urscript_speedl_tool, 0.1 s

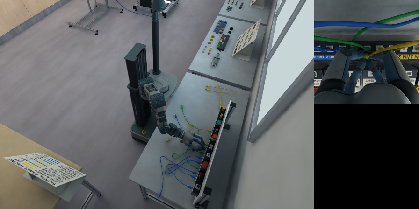R 321 1296 567, 87 26 -41, 47 -68 56, 16, tips 0 -21 157, 19 0 156, 0 14 154, -14 0 154. Base. Camera 1385, -1 81 59, 100 1 0

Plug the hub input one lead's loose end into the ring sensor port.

speedl(in_tool([-0.021, 0.049, -0.056, 0.05, 0.03, -0.06]), a=5)
rq_move(254)
set_thumb([0.000, 0.000, 0.000])
set_index([0.000, 0.000, 0.000])
set_middle([0.000, 0.000, 0.000])
set_ring([0.000, 0.000, 0.000])
set_base([0.000, 0.000, 0.00])
